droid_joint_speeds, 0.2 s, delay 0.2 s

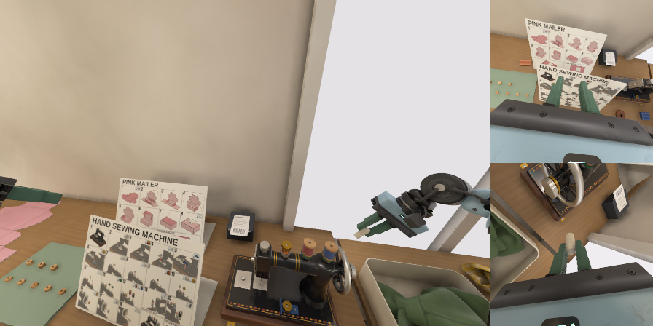R joints 113 72 -109 98 -65 61 -131, 473 -359 1061, 20 46 -86, 45 74 50, 17. L joints 54 109 -22 128 -77 59 19, 374 412 1255, 66 -15 -73, -23 -97 -1, 30. Torso joints 510. Base. Camera 116 0 1465, 89 2 -45, 2 -100 0

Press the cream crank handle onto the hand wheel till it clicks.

[0.00, 0.00, 0.00, 0.00, 0.00, 0.00, 0.00, 0.91, 0.00, 0.00, 0.00, 0.00, 0.00, 0.00, 0.00, 0.73, 0.000, 0.003, -0.014, -0.08]
